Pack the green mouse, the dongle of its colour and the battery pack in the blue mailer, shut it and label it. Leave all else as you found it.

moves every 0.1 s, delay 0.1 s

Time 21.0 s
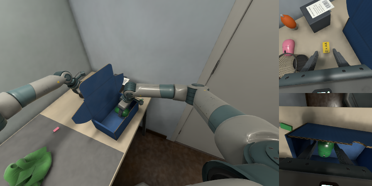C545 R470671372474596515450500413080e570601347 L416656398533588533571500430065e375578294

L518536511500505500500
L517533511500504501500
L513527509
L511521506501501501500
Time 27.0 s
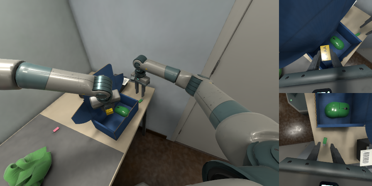C545 R501655399500600499425500567043e571592351 L454638350485593532590500543038e388543306

hold
R499499498 L499499498
hold
hold
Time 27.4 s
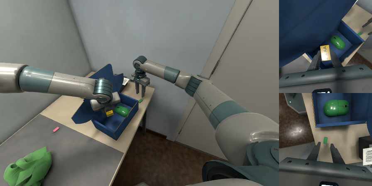C545 R501655399501600500426501568043e571592351 L453639350485593532590500543038e388544306

hold
L499499499
L499499500
hold
R499499499
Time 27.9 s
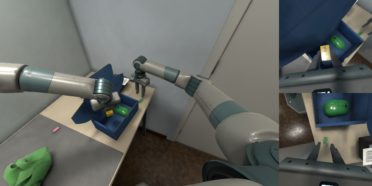C545 R501655399501600500426501567043e570592351 L453639350485593532590500543038e388544306

R499499499
hold
hold
L499514499501500501500
L497530499
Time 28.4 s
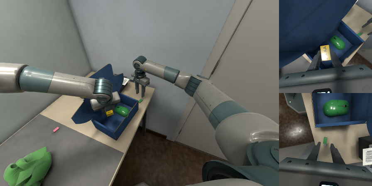C545 R500655400501600500426501567043e570592351 L453639350485593532590500543038e388544306

L496545500502500501500
Re495500501 L496549501503500501500e505536504
L496549501503500501500e506535503
L497546501503500501500e508532503
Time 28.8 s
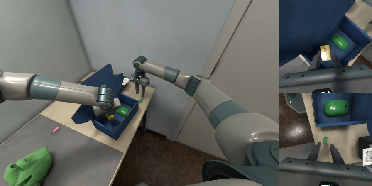C545 R500655400501600500426501567043e570592351 L452654351483592534590500543038e390556307

L498537499502500501500e505529501
L498529499502500501500e504525500
L499521499e503517500
L499517499
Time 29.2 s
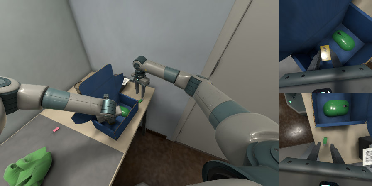C545 R500655399501600500426501567043e570592351 L451667351482591536590500543038e391565308

L499511499
hold
hold
hold
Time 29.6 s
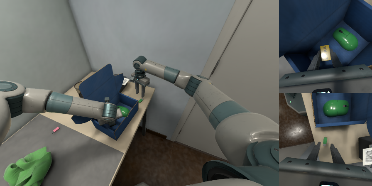C545 R500655400501600500426501567043e570592351 L451671351482591537590500543038e392567308

hold
hold
L500499499500500500512
hold
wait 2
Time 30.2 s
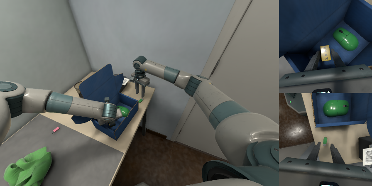C545 R500655400501600500426501567043e570592351 L451671351482591537590500543050e392567308

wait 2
R500515498
R501531497501500501500
R501541496
R501537498
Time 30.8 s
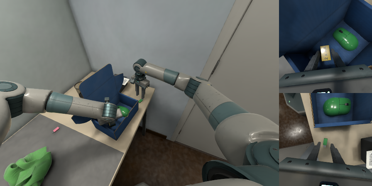C545 R501664399500600500426500567043e570596349 L451671351482591537590500543050e392567308

R500531498
R500525498
R500516498
hold
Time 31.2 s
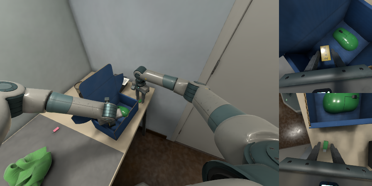C545 R501674399500600500426500567043e569600348 L451671351482591537590500543050e392567308

hold
hold
R500499499500500500460
R500499499500500500460
R500499499500500500462
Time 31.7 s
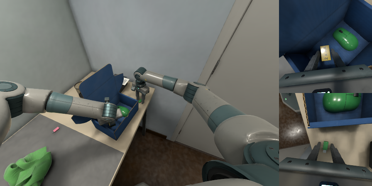C545 R501674399500600500426500567020e569600348 L451671352482591537590500543050e392567308

hold
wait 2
R499484498500496500500e498496502 L500485498
R499469498500491500500e501490504 L500469498
R499456497500485500500 L500452499
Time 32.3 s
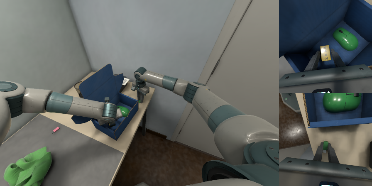C545 R501670399500600500423499564020e570599348 L451667351482591537590500543050e391564308

R499454495500480500500 L500445498
R498454493500478500500e501485506 L499443496497504501500e492457496
R497454491500476500500e502478508 L499445494495508501500e492454495
R496456487500476499500 L497449490492513502500
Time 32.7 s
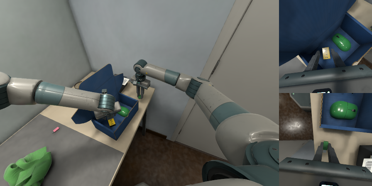C545 R500655397499600501410499543020e572592350 L451648351483592535592502540050e388550307

R494457483500476499500 L497454486491515502500
R490463476499477500500 L495457483490517502500
R486470470499477500500 L493459481490517502500
R482479465499476500500 L490460480490518501500
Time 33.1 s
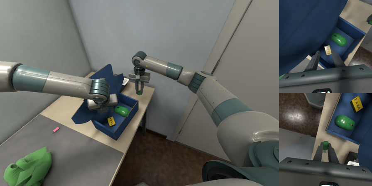C545 R498643392499600501402499520020e573585352 L450635347486595529597507523050e384537302

R479486462500476499500 L489461479490518501500e483470481
R476492461500476500500 L486461479490518500500e481471478
R475496461500476500500e485498503 L484462479490518500476
R474499461499476500500e484498503 L482463480491518500500
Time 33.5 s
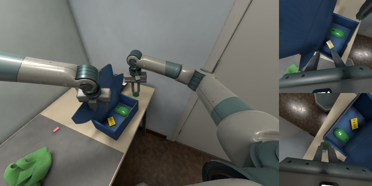C545 R490638378500600501401500487020e570584353 L445619339491598519600509498032e377526295

R474500461499476500500 L479465480491518500500
R473501461499477500500 L475468482491518499500
R473502462500477500500 L470471484491518499500
R473503463500477500500 L466478488492519498500
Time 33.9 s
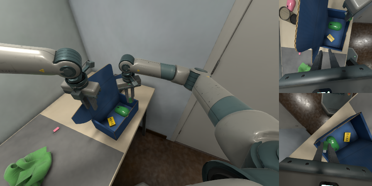C545 R482639367500600500407500463020e564584354 L439609334495599512597508479026e368521286

R473503464500476500500 L462486492492519498500
R473505466500477500500 L464499498492518498500
R476506469500479500500 L469509501493515498500
R484505479499486500500 L481510503496510499500
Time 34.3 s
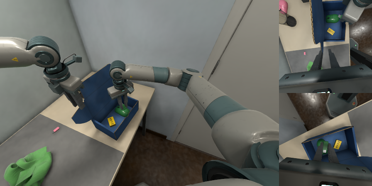C545 R473640355500600501421500439020e556586355 L426606332499600503590502457026e361525278

L491506502498505499500
hold
R502499498 L502499499
hold
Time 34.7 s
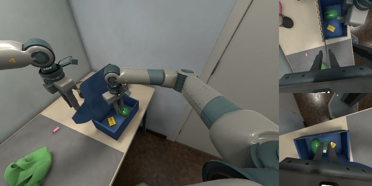C545 R470641351500600499427500432020e554586354 L423608333501600500587499451026e359527277

hold
hold
R500515500501500500500
R500530501
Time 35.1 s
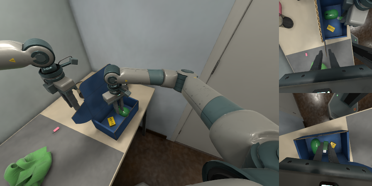C545 R469641351500600500427500432020e553586354 L423608333501600500587499451026e359527277

R500544501
R499548501
R499549501
R499546501
